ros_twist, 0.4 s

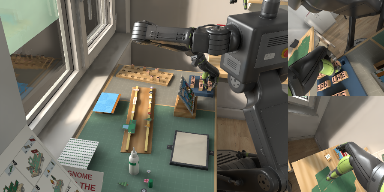R 448 -204 363, 0 0 -100, 100 0 0, 96, tips 15 -12 123, 21 106 124, 4 106 125, -13 107 122, -28 104 102. L 215 86 37, 0 -1 -100, 56 83 -1, 5, tips 15 -34 124, 16 -62 125, 7 -45 62, -10 -43 56, -22 -42 51. Base. Camera -885 923 853, 77 -33 -55, -39 -92 1

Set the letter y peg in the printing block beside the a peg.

right_twist: {linear: {x: 0.000, y: 0.000, z: 0.000}, angular: {x: 0.00, y: 0.00, z: 0.00}}
right_gripper: {position: 0.096}
right_thumb: {thumb_x: 0.000, thumb_y: 0.000, thumb_z: 0.000}
right_index: {index_x: 0.000, index_y: 0.000, index_z: 0.000}
right_middle: {middle_x: 0.000, middle_y: 0.000, middle_z: 0.000}
right_ring: {ring_x: 0.000, ring_y: 0.000, ring_z: 0.000}
right_little: {little_x: 0.000, little_y: 0.000, little_z: 0.000}
left_twist: {linear: {x: 0.000, y: 0.000, z: 0.010}, angular: {x: 0.00, y: 0.00, z: 0.00}}
left_gripper: {position: 0.010}
left_thumb: {thumb_x: -0.002, thumb_y: 0.040, thumb_z: 0.008}
left_index: {index_x: -0.004, index_y: -0.040, index_z: 0.009}
left_middle: {middle_x: 0.000, middle_y: 0.000, middle_z: 0.000}
left_ring: {ring_x: 0.000, ring_y: 0.000, ring_z: 0.000}
left_little: {little_x: 0.000, little_y: 0.000, little_z: 0.000}
cmd_vel: {linear: {x: 0.000, y: 0.000}, angular: {z: 0.000}}
